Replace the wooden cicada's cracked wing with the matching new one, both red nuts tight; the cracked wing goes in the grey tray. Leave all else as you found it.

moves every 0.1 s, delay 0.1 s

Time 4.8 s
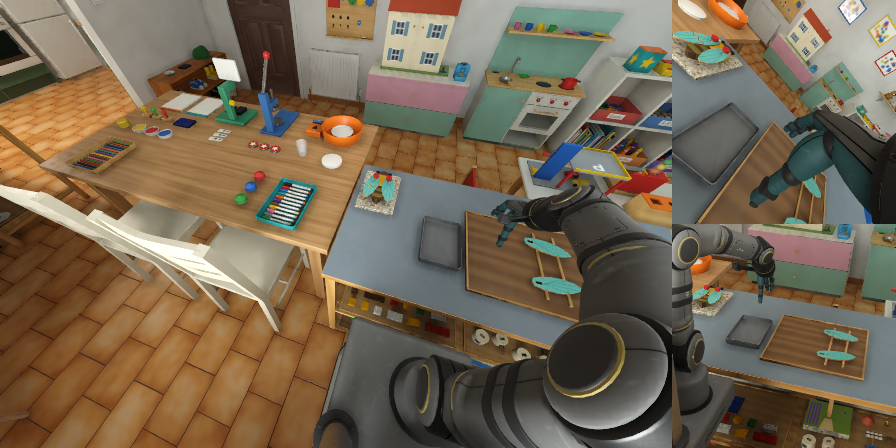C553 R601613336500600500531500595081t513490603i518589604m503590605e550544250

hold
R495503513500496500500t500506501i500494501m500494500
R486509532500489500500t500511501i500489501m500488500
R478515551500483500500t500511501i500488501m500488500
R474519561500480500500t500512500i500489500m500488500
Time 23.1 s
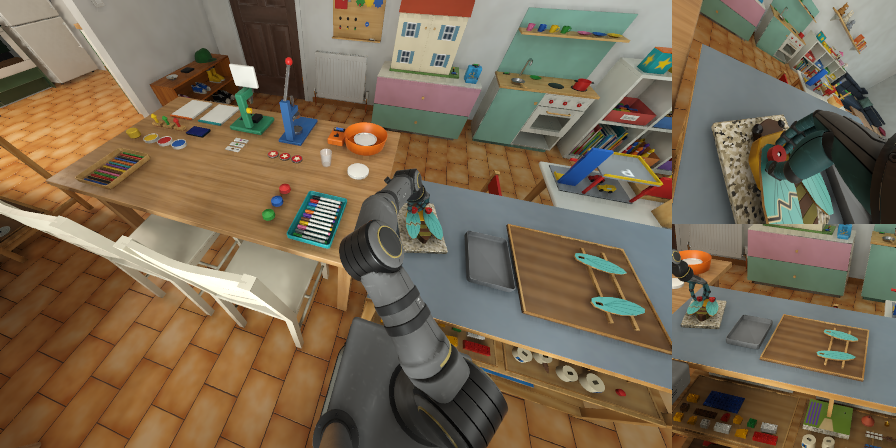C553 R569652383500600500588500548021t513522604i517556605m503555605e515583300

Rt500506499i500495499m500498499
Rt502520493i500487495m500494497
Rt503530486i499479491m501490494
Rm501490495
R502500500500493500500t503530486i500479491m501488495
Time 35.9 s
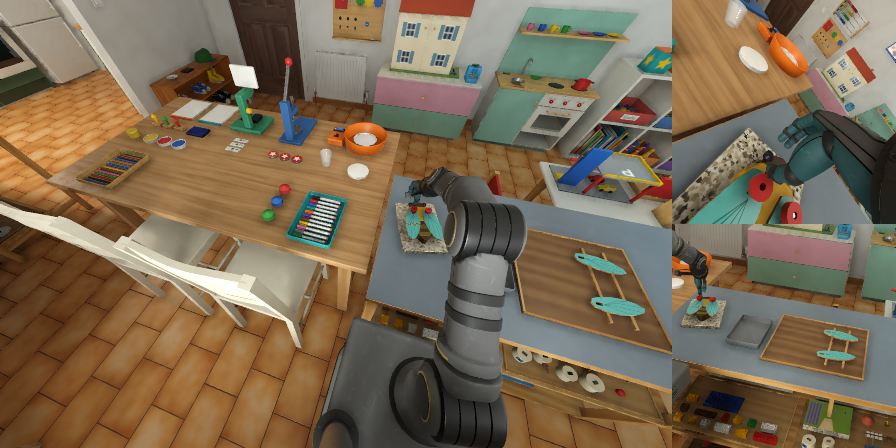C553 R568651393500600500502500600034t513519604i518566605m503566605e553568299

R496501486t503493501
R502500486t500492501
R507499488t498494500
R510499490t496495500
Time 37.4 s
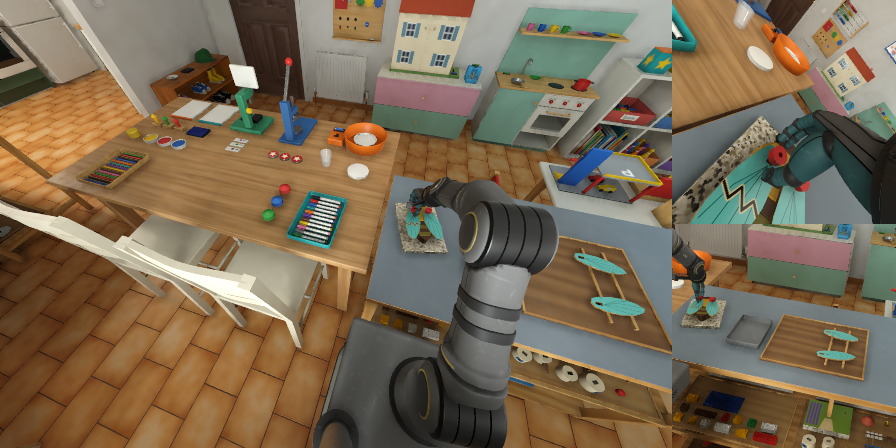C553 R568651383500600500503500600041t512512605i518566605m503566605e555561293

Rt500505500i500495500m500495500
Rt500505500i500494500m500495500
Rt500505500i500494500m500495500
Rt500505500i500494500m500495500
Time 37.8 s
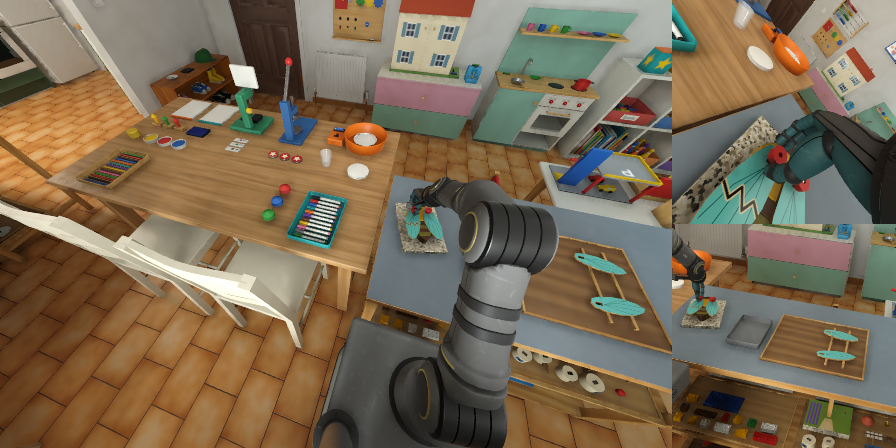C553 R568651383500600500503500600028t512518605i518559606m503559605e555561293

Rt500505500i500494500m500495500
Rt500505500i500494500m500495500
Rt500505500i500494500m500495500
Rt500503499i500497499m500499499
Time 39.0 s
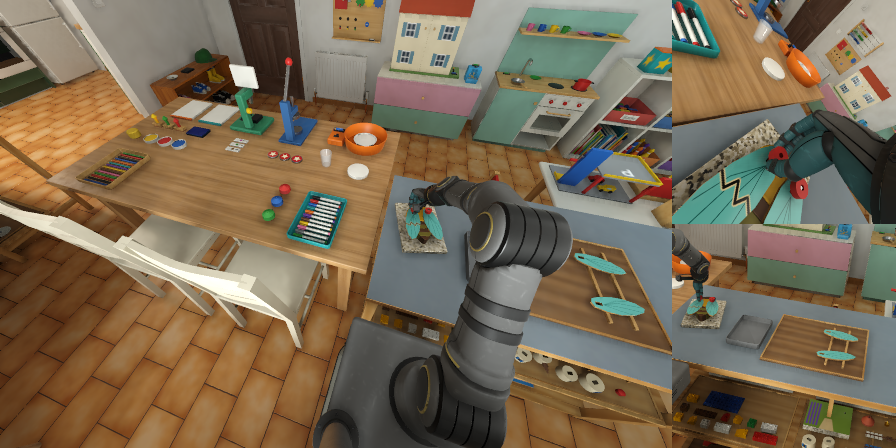C553 R568651383500600500483500599016t513524605i517552606m503553605e559562293

R501492500500486500500
R501492500
R501493500
hold
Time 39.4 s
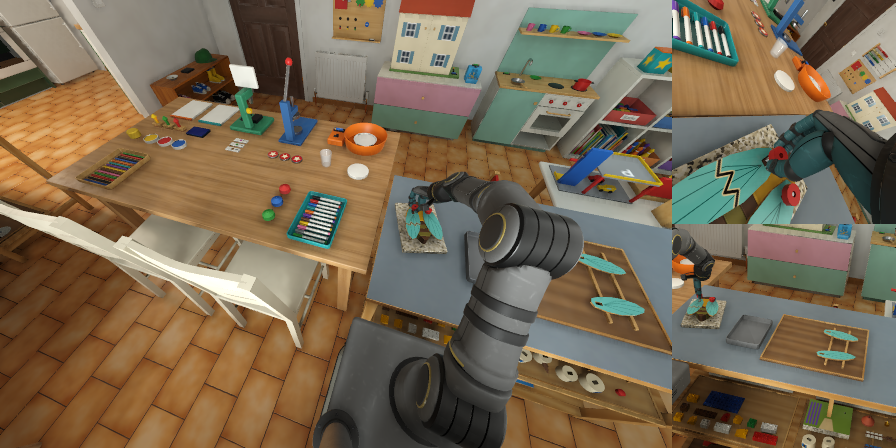C553 R568649383500600500468500595016t513524605i517552606m504553605e563563293

hold
R500499500
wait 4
R512491498500496501500
R525484496500492501500
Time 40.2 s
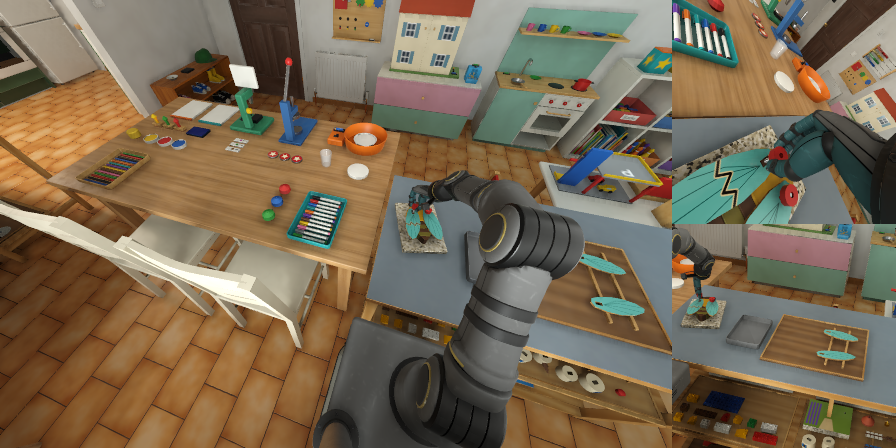C553 R568648383500600500468500595016t513524605i517552606m504553605e563563293

R543484494501489501500
R555491492500489500500
R563497491500490500500
R566501491500490500500
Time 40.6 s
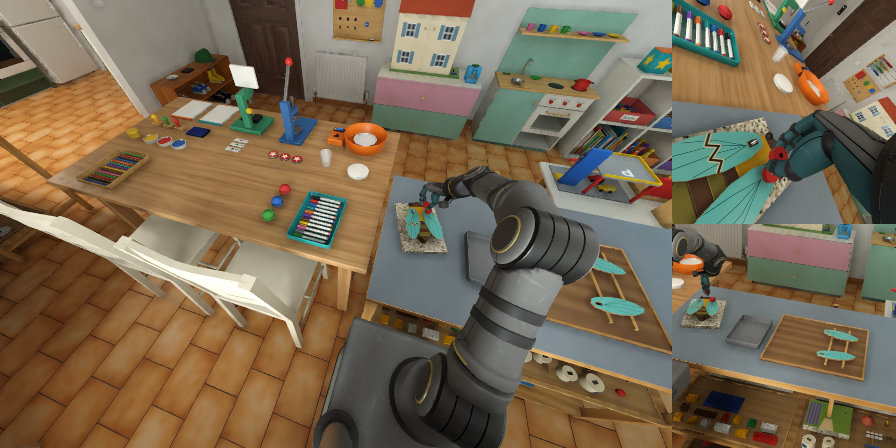C553 R579644382499600500459500591016t513524605i517552606m504553605e569565292

R564507491500490500500
R558516492500489500500
R542530494500489500500
R525541496500489500500
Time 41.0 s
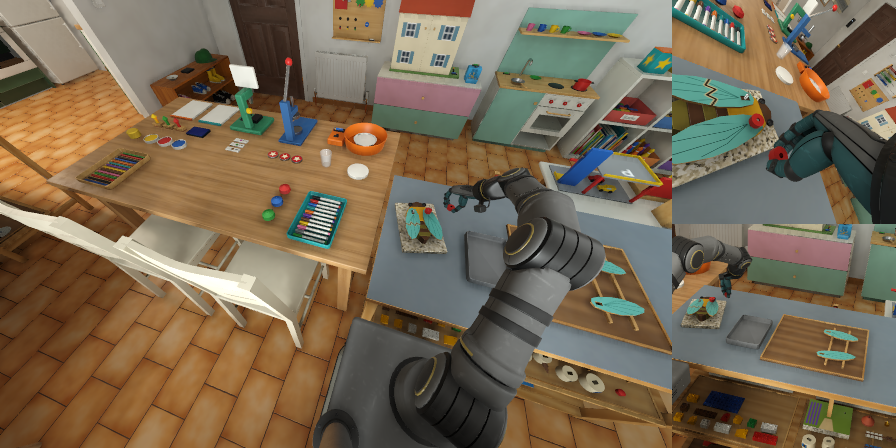C553 R599645380500600500449500586016t513524605i517552606m504553605e579574294

R510544498501491500500
R503540499501493500500
R500529500
R500519500500498500500
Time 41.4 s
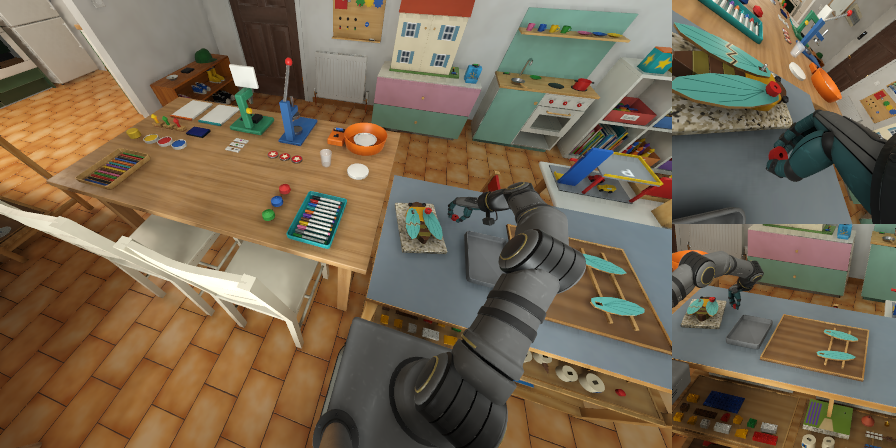C553 R606659379499600500439500579016t513524605i517552606m504553605e585586297

R500509500
Rt500508498i500495498m500497499
Rt500503499i500498499m500499499
Rt500499500i500501500m500501500
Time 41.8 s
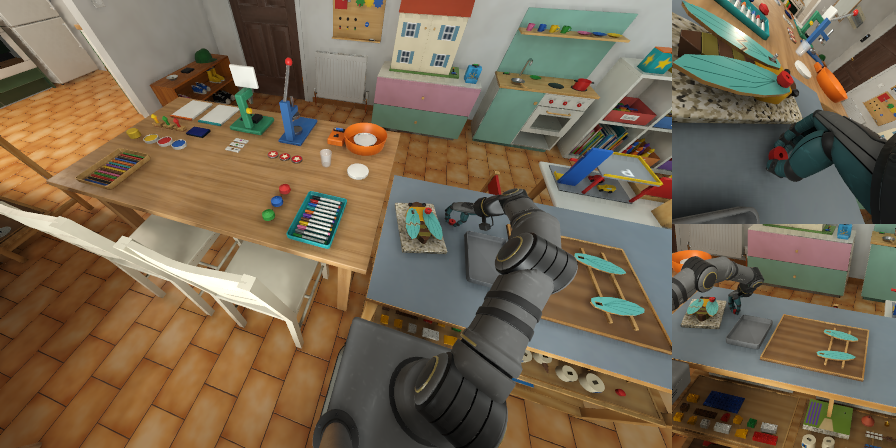C553 R606663379499600500438500578016t513524605i517552606m503553605e586589298

Rt500499500i500501500m500501500
Rt500498500i500502500m500502500
Rt500498500i500502500m500503500
Rt500495500i500507500m500506500
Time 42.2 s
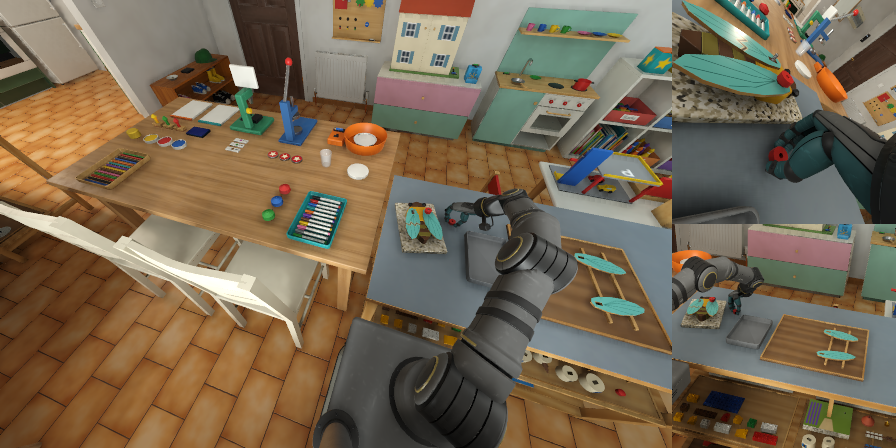C553 R606663379499600500438500578020t512522605i518553605m503555605e586589298

Rt500495500i500508500m500506500
Rt500497500
Ri500503500
hold
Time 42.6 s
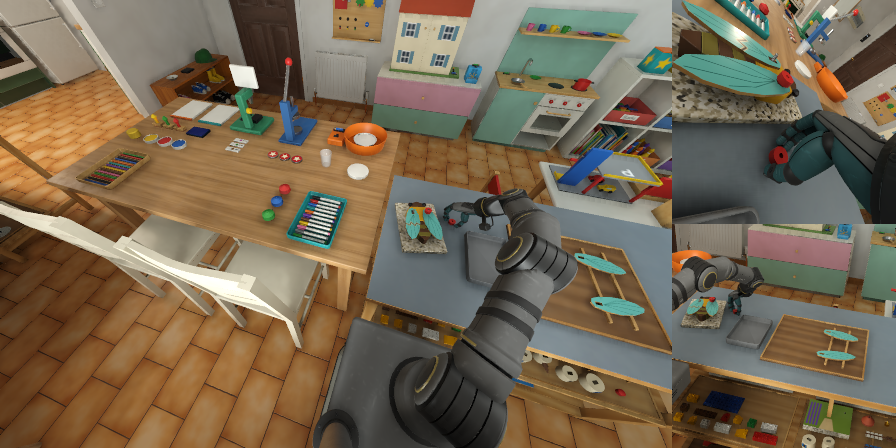C553 R606663379499600500438500578031t512517605i518561605m503561605e586589298

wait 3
R500489500499496496500
R499477500498493492500t500504500i500497500m500497500
R498463500497489488500t500506500i500494500m500495500
R497457500496487486500t500506500m500495500
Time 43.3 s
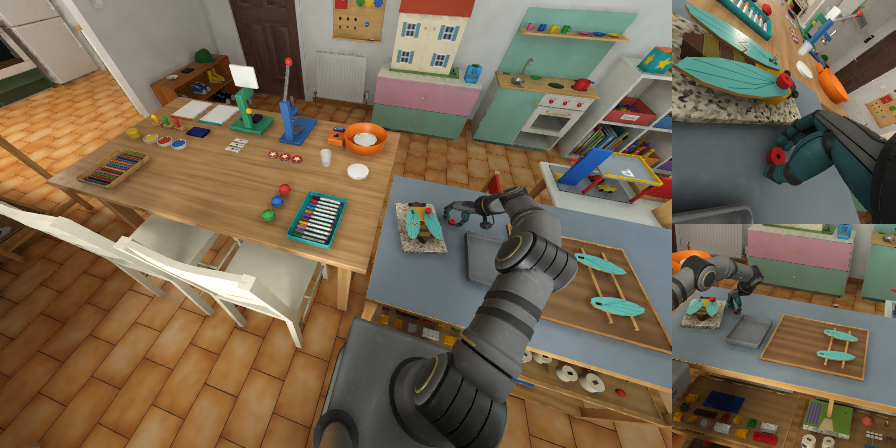C553 R606661378503600499435502576031t512518605i518561605m503561605e585587298

R492457499495486484500t500505500i500494500m500495500
R486461497494485483500t501504499i500497499m500499499
R475472495494485482500t500501500i500498500m500498500
R466482492494484482500t500502499i500498499
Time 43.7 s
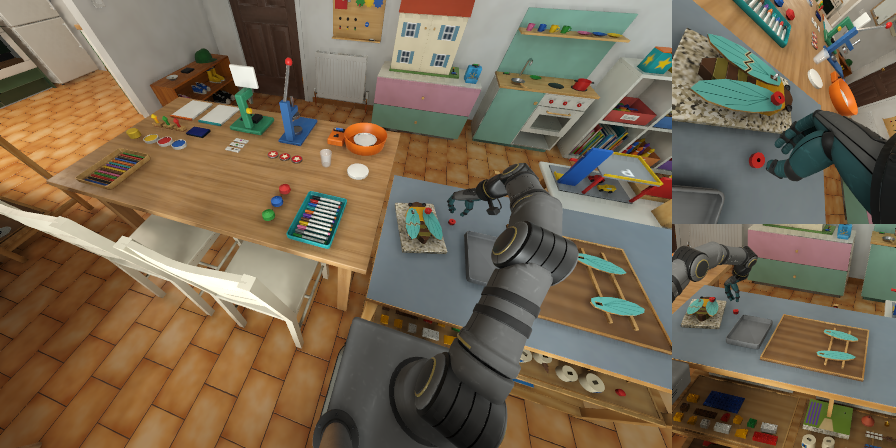C553 R604648378520598496426517565018t513524604i518554605m503555605e579580298

R457492490494484482500t500506499i500495499m500497500
R452497488495484483500t500501500i500499500m500499500
R449499488495485483500t500503499i500498499m500499499
R449500487495485483500t500497501i500503501m500501500
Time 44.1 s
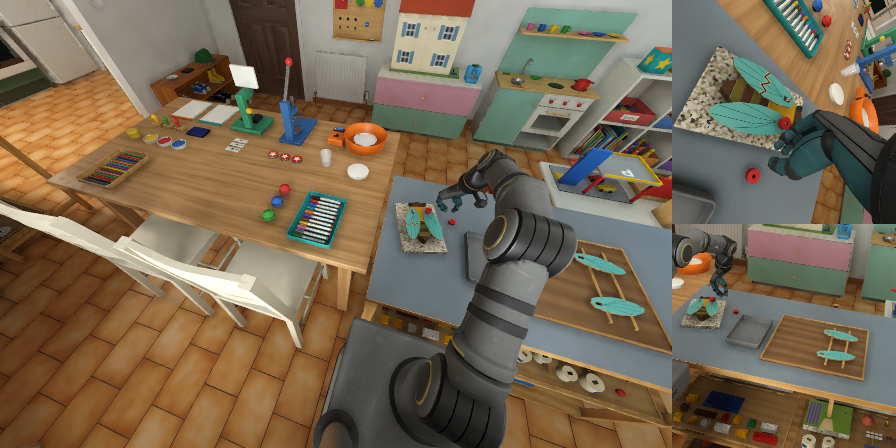C553 R593643375540592496422537550011t513528604i518551604m503553605e568569296

R448500488494485482500m500501500
R449501487494484482500m500500501
R449501488494484482500
R450501487494484483500
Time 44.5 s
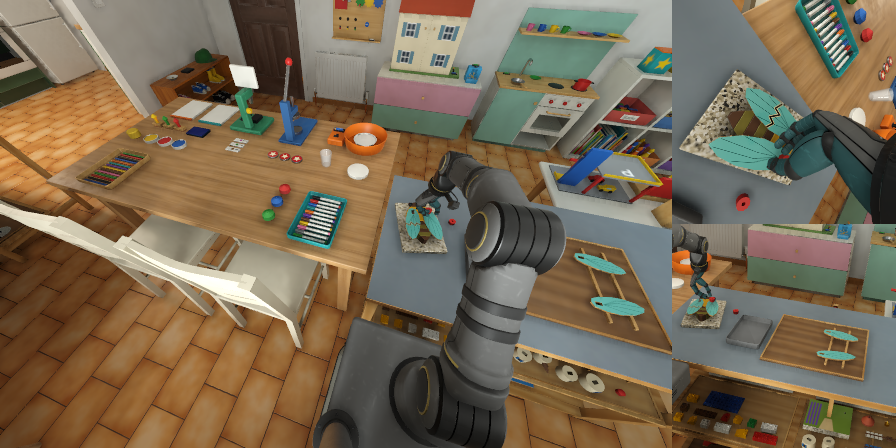C553 R576643371558581500423555534016t513526604i518553605m503554605e557562294

R451502487494485483500
R453503488495485483500
R461507490495485482500
R471510492495484482500
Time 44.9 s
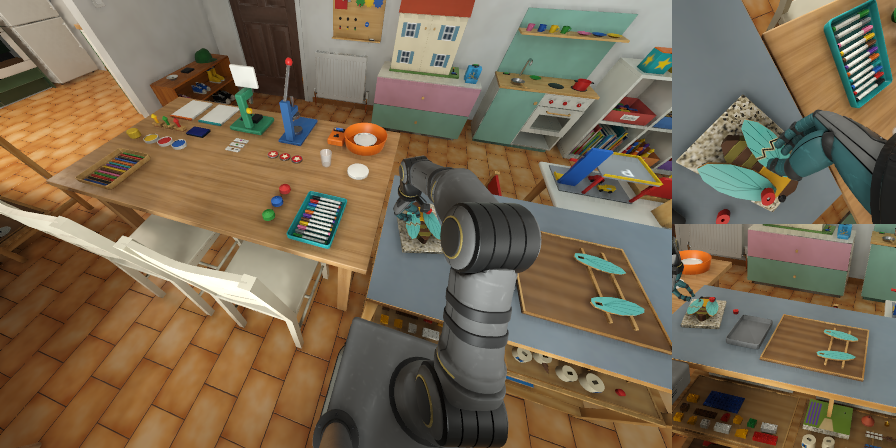C553 R561643367572569507431571517016t513525605i518554605m503553606e546559292

R483514495494484482500
R492517497494484483500
R499520499494485483500
R502520499495485483500
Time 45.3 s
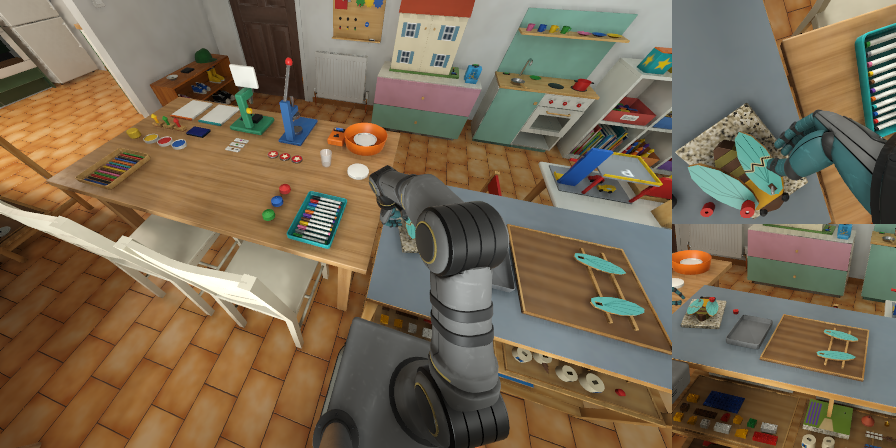C553 R553647366583553517446584501016t513525605i518554605m503553606e539561293

R504518500496487485500
R503515500497489489500e485509505
R502509500498493493500
hold
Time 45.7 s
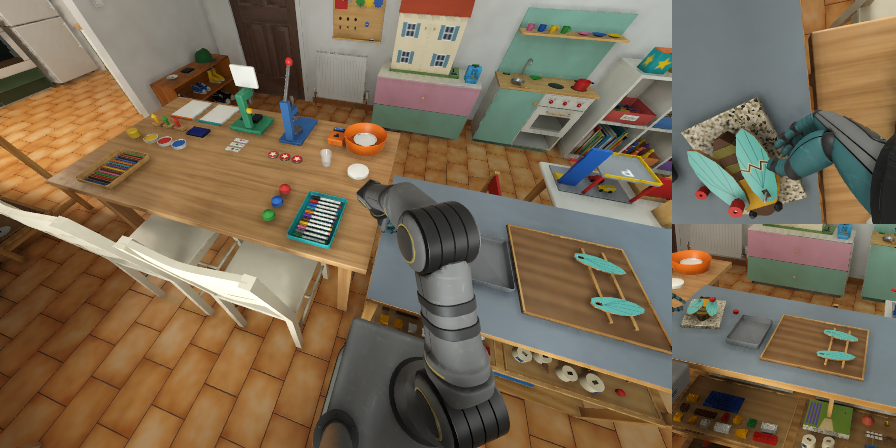C553 R554652366587540528461592490016t513525605i518554605m503553606e534565295

hold
hold
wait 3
R507503502500501500500
R512506504
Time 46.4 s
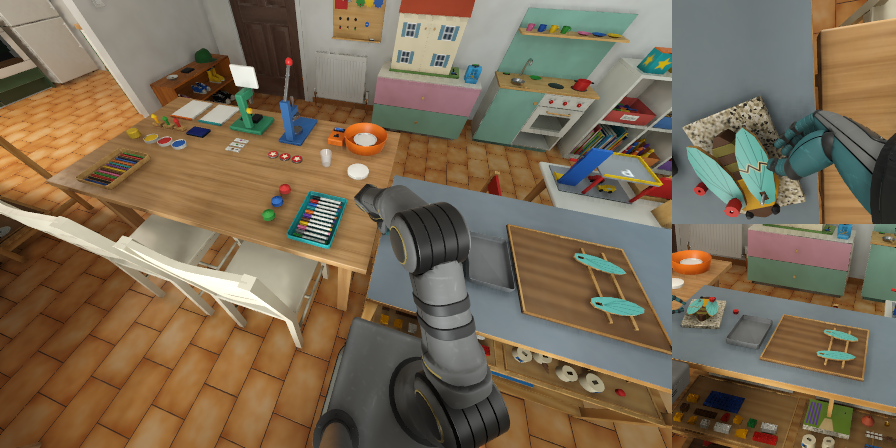C553 R554654366588537530465593488016t513525605i518554605m503553606e532565296

R517507505
R519505506
R517502505
R514500504
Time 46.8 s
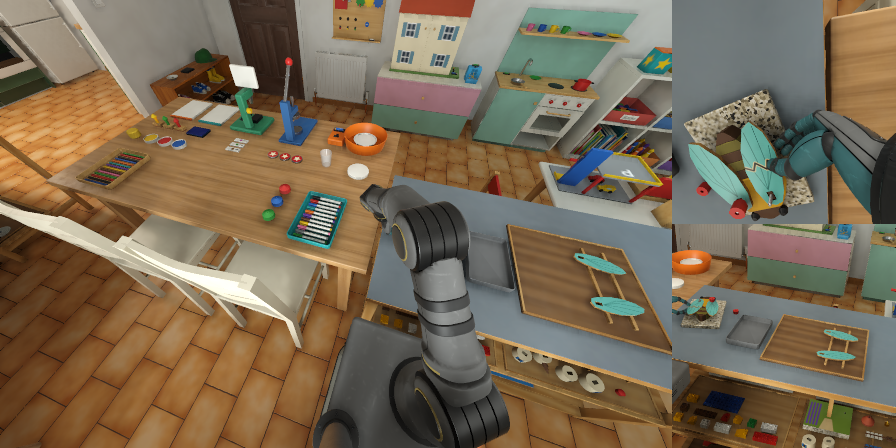C553 R559656368588537529465593488016t513525605i518554605m503553606e533567297

R509499502
R505499501
hold
Rt500503500i500497500m500496500
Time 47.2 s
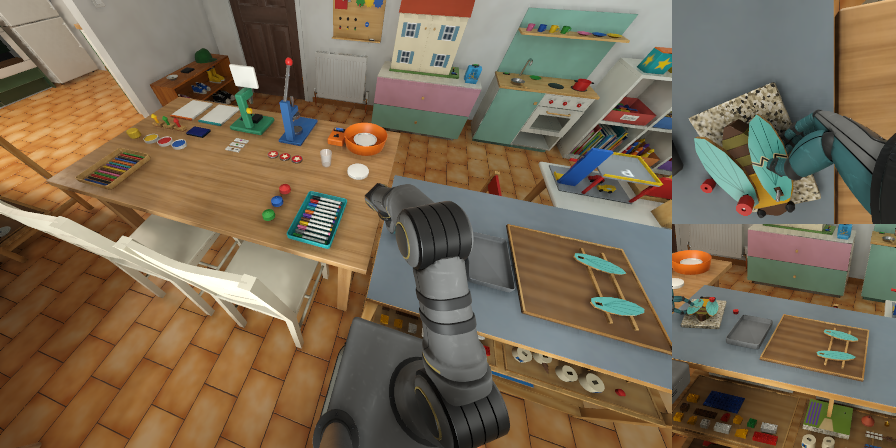C553 R562656368588537529465593488016t513525605i518554605m503553606e534567298

Rt500506500i500495500m500494500
Ri500494500m500494500
Rt500505500i500494500m500494500
Rt500505500i500494500m500494500
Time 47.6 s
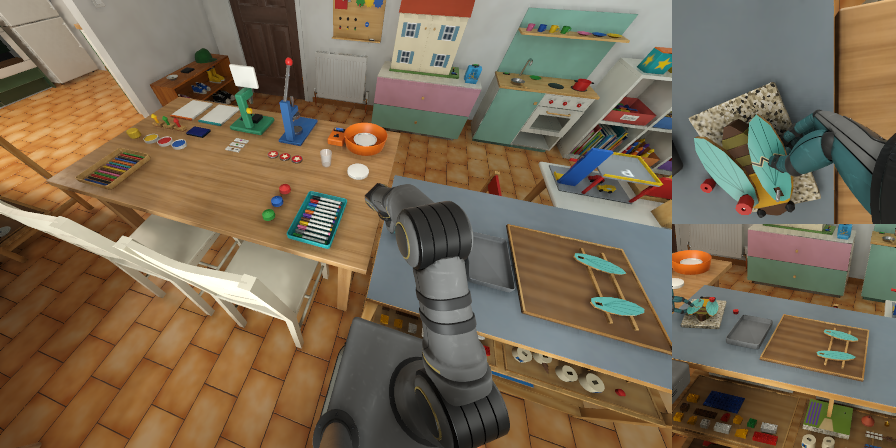C553 R562656369588537529465593488005t513530605i518549606m503548606e534567298

Rt500502500i500494500m500494499
Rt500504498i500497498m500498498
Rt501509496i499496497
Rt501514495i499495497m500498498
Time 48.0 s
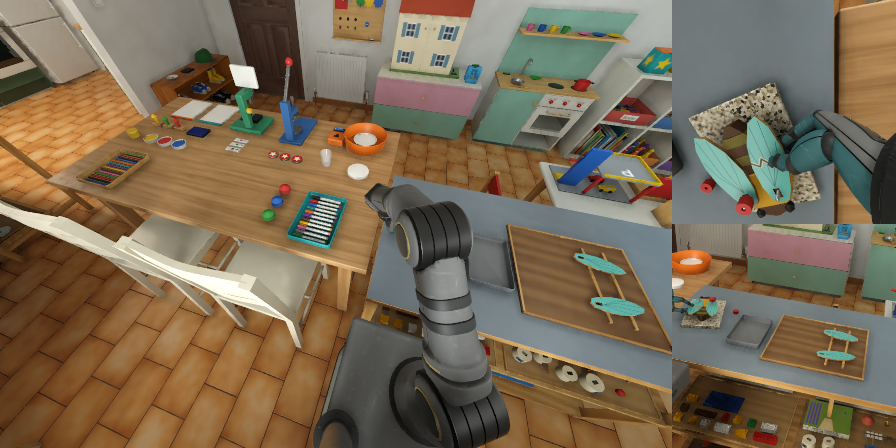C553 R562656368588537529465593488002t513530605i518545606m503545606e534567298

R501500500t501512496
Ri500493498m501496498
Ri500493497
Rt501510497
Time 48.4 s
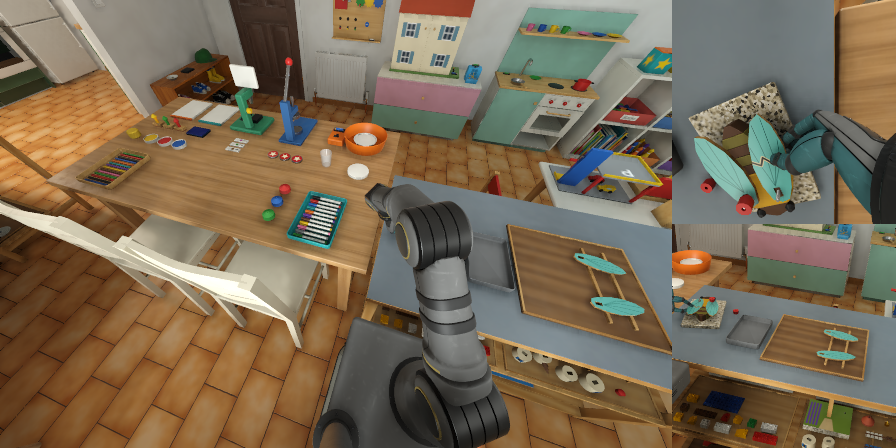C553 R562656369588537529465593488001t513533604i518546605m503546606e534567298

hold
hold
R501495500
R501491500
R502487501
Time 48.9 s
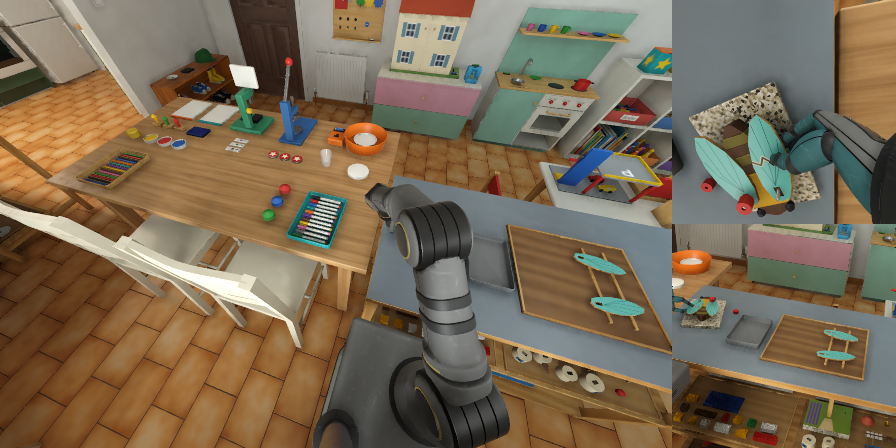C553 R562655369588537530465593488001t513532604i518546605m504546605e534567298

R502485501
R502481501
R501476501500501501500
R501467500502502504500
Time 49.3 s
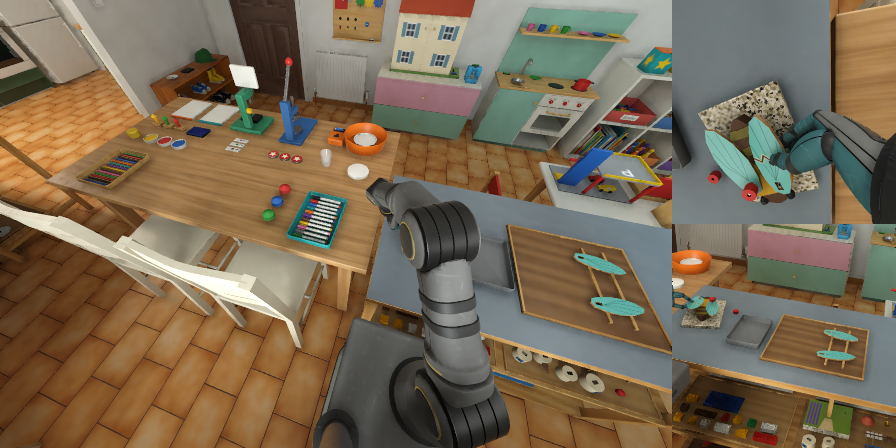C553 R562650369588537530465593488001t513532604i518546605m504546605e535565296

R504460498504504507500
R515461492506506510500
R528467485506508511500
R543479478506507511500
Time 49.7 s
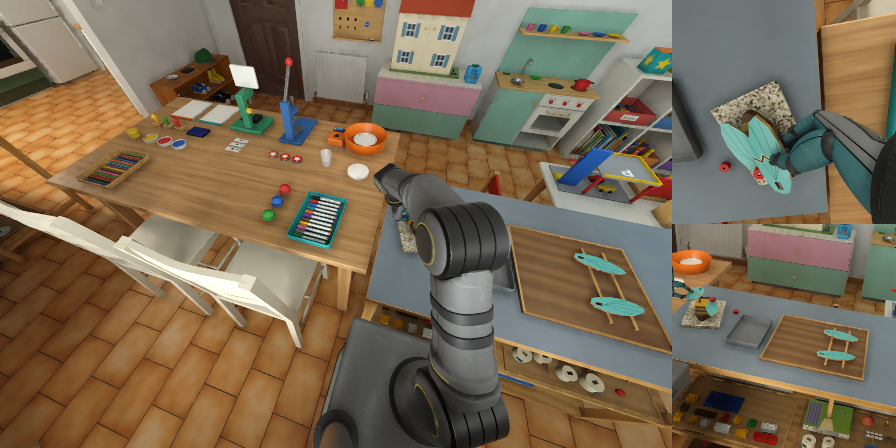C553 R564638368586543527457590494001t513532604i518546605m504546605e539560291

R553490472505507509500
R559497469504505508500
R561500468504505507500
R561501468504505507500
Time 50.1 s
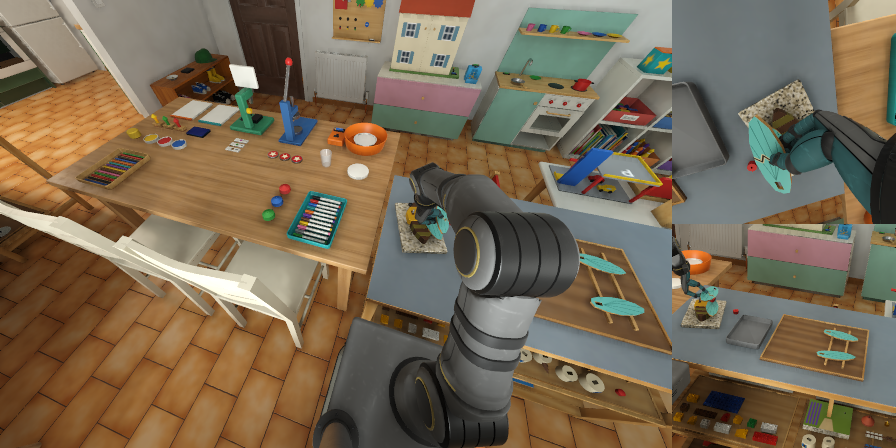C553 R581635359583550524448585502001t513532604i518546605m504546605e546553282

R561501468504505507500
R561501468504505507500
R561501468504505507500
R561502467504505508500
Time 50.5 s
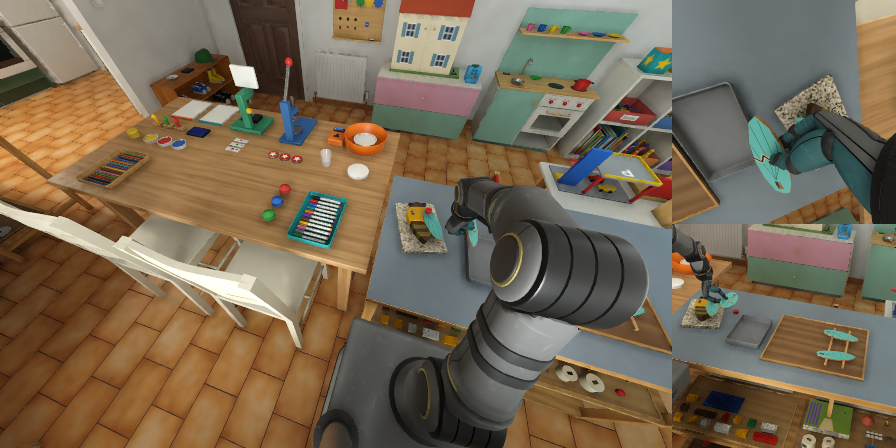C553 R600636349580556522441580509001t513532604i518545605m504546605e553550276

R560501468504504507500
R552501472503504506500
R541501479503503504500
R525500488
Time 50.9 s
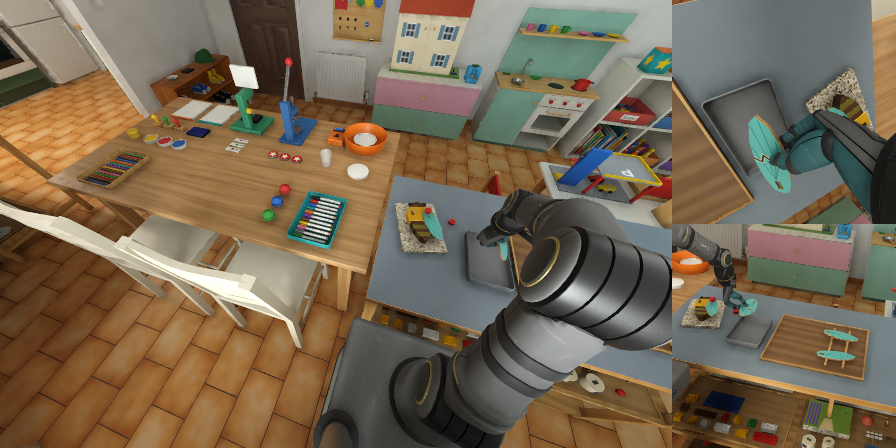C553 R619636339576561521436575515001t513532604i518545605m504546605e559549273

R512500494
hold
hold
hold
hold
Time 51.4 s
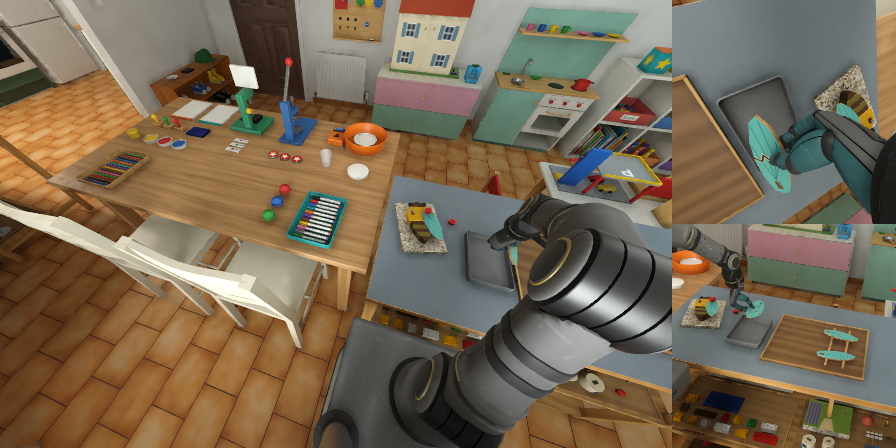C553 R623636337576562521435574517001t513532604i518545605m504546605e562550272

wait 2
R500500500500500501500t502511496i499495499
R500501501
hold
Ri500493497
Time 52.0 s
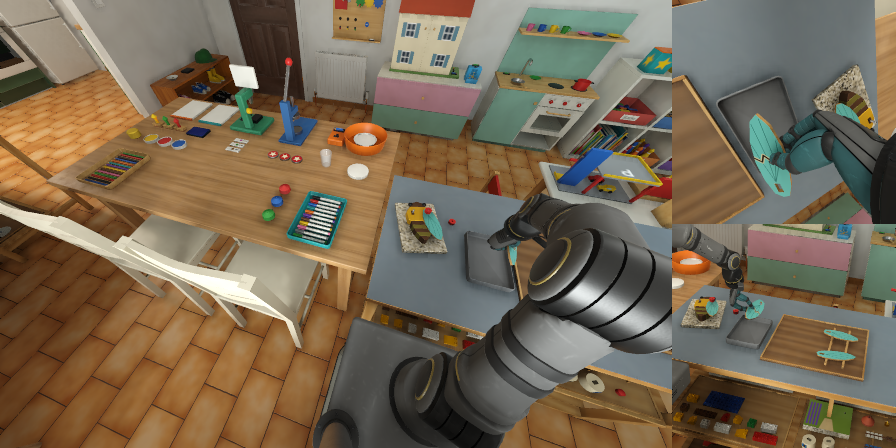C553 R623637337575562521435574517001t514533604i517546606m504546605e562550272

hold
hold
R501514501500497500500
R501528503500495500500
